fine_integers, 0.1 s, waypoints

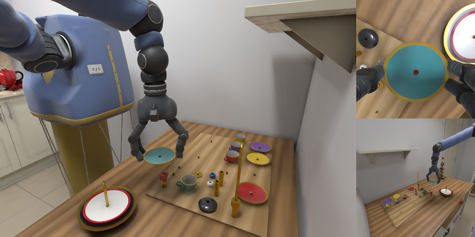R 639 -226 183, 1 1 -100, -87 -50 -1, 91, tips 0 -58 177, 15 55 178, -15 56 178. Base. Camera 954 -622 475, -50 79 -35, 85 53 -1
63854,-22603,18346,-27072,15683,-94,9073,0,-5775,17657,1517,5532,17824,-1517,5563,17776,0,0,0

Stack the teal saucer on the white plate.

57643,-29727,16560,-27064,15919,12,7666,0,-4759,17660,1517,4755,17829,-1517,4774,17738,4,3,-3
